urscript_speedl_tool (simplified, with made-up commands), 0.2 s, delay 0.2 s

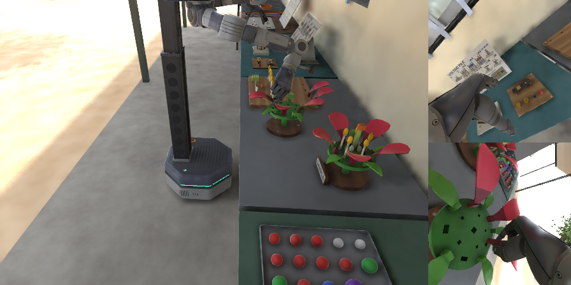R 254 540 1059, -47 88 4, -9 -1 -100, 2, tips 16 35 124, 16 60 125, 7 45 63, -10 43 56, -22 41 51. L 267 407 1946, -1 100 0, -100 -1 8, 96, tips 15 12 123, 21 -106 124, 4 -106 125, -13 -107 122, -28 -104 102. Base. Camera 1519, -1 58 81, 100 2 0

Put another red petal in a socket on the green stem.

right: speedl(in_tool([-0.001, -0.002, -0.001, -0.01, -0.29, 0.01]), a=5)
right: rq_move(255)
right: set_thumb([0.000, 0.000, 0.000])
right: set_index([0.000, 0.000, 0.000])
right: set_middle([0.000, 0.000, 0.000])
right: set_ring([0.000, 0.000, 0.000])
right: set_little([0.000, 0.000, 0.000])
left: speedl(in_tool([0.000, 0.000, 0.000, 0.00, 0.00, 0.00]), a=5)
left: rq_move(0)
left: set_thumb([0.000, 0.000, 0.000])
left: set_index([0.000, 0.000, 0.000])
left: set_middle([0.000, 0.000, 0.000])
left: set_ring([0.000, 0.000, 0.000])
left: set_little([0.000, 0.000, 0.000])
set_base([0.000, 0.000, 0.00])
